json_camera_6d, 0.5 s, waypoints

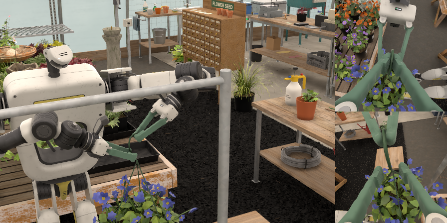R -137 154 1649, 76 31 57, 49 29 -82, 35. L -107 90 1643, -70 69 -17, -49 -30 82, 0. Camera 2035, -2 -94 -34
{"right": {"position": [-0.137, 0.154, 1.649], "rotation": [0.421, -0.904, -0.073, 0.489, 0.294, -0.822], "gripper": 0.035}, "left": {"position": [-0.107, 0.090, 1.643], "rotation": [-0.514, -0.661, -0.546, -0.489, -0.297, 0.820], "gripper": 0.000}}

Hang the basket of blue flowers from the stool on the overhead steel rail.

{"right": {"position": [-0.132, 0.156, 1.654], "rotation": [0.420, -0.904, -0.080, 0.483, 0.297, -0.823], "gripper": 0.001}, "left": {"position": [-0.107, 0.088, 1.642], "rotation": [-0.513, -0.661, -0.548, -0.497, -0.291, 0.817], "gripper": 0.001}}
